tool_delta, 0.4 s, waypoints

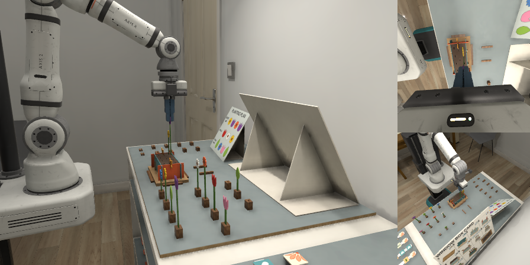R -99 156 970, -1 100 0, 95 1 30, 1. Camera 359, 0 21 98, 100 1 0

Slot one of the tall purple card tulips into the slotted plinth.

R499499504499500500499
